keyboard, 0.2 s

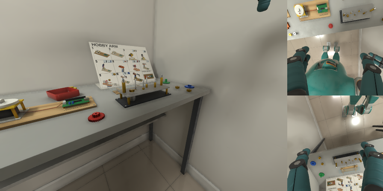R 192 -118 232, 0 100 0, -91 0 -41, 126, tips 0 -75 146, 12 74 147, -12 74 147. L -61 -219 179, 0 100 0, 91 0 41, 126, tips 0 75 145, 12 -74 147, -12 -74 147. Base. Camera 938, 0 34 94, 100 0 0

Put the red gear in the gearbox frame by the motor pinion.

R> f12 x13 thumb 0 11 0 index 0 -11 0 middle 0 -11 0 L> a9 f5 s5
